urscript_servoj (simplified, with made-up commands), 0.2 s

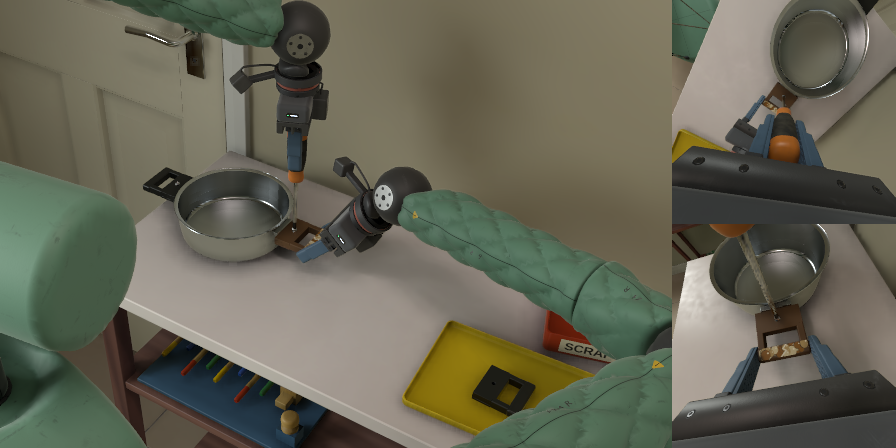R joints 89 31 -98 102 -73 42 -30, 754 106 47, -1 68 -73, 100 1 0, 66. L joints -51 146 51 105 118 -70 -10, 755 150 202, 0 0 -100, 91 42 0, 28. Torso joints 544. Base. Camera -202 -455 972, 68 38 -62, 51 -86 4
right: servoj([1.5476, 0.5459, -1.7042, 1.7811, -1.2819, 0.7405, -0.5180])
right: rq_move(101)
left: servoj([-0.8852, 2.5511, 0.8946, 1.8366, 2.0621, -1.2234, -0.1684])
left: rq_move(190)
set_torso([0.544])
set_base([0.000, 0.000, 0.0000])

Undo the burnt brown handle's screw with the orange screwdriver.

right: rq_move(124)
left: servoj([-0.8758, 2.5563, 0.8754, 1.8389, 2.0697, -1.2104, 0.3317])
left: rq_move(255)
set_base([0.000, 0.000, -0.0001])
